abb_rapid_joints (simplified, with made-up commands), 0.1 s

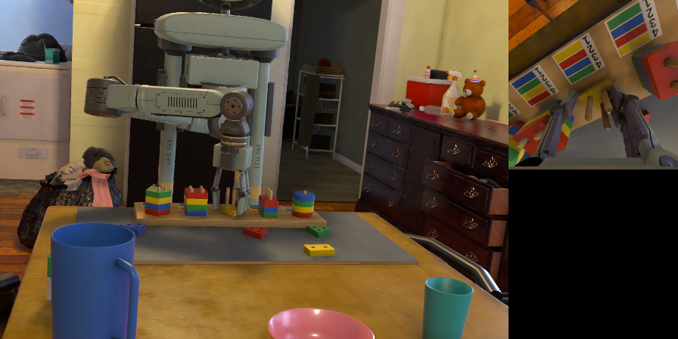R joints 71 98 -78 136 -76 92 -86, 549 -7 51, 0 0 -100, 45 89 0, 54. Torso joints 560. Base. Camera 2036 -239 451, -96 19 -20, 17 98 8
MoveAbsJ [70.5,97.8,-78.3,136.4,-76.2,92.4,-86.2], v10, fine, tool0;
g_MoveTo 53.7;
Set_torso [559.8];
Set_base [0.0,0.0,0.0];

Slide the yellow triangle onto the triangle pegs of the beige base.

MoveAbsJ [70.6,97.5,-79.1,136.7,-77.0,92.0,-86.1], v40, fine, tool0;
g_MoveTo 45.8;
